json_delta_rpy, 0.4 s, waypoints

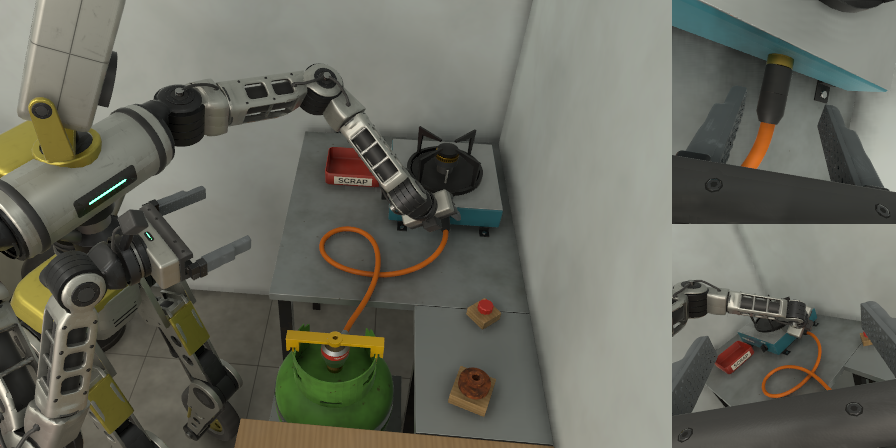R 327 30 430, 27 96 -7, 96 -28 -10, 110. L 454 595 68, 16 66 -73, 74 40 53, 56. Base. Camera 819 -405 1017, -41 61 -68, 83 56 1

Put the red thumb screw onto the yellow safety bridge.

{"right": {"position": {"x": 0.1, "y": -0.1, "z": 0.0}}, "left": {"position": {"x": 26.8, "y": -33.9, "z": 29.0}, "rotation": {"roll": 1.3, "pitch": 5.4, "yaw": -11.3}}, "base": {"forward": -0.1, "left": 0.1, "turn_left": 0.0}}
